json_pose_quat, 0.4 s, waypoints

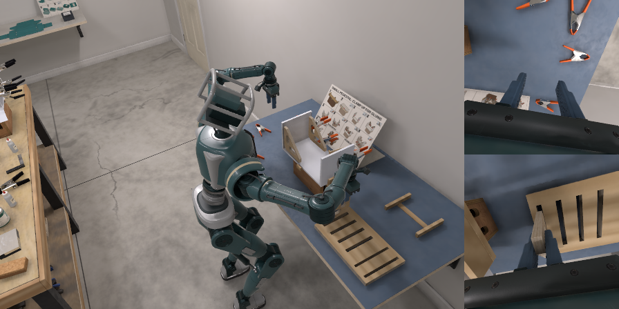R 450 -299 929, 1 0 -100, 11 -99 0, 13. L 402 359 1051, 0 0 -100, -4 100 0, 50. Base. Camera -239 -1203 2163, 18 74 -65, 94 -33 -12
{"right": {"position": [0.450, -0.299, 0.929], "rotation": [0.001, 0.998, 0.055, 0.003], "gripper": 0.013}, "left": {"position": [0.402, 0.359, 1.051], "rotation": [0.002, -0.021, 1.000, -0.001], "gripper": 0.050}, "base": [0.000, 0.000, 0.000]}

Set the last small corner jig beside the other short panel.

{"right": {"position": [0.394, -0.295, 1.039], "rotation": [-0.003, 0.996, -0.094, 0.000], "gripper": 0.000}, "left": {"position": [0.402, 0.360, 1.051]}}
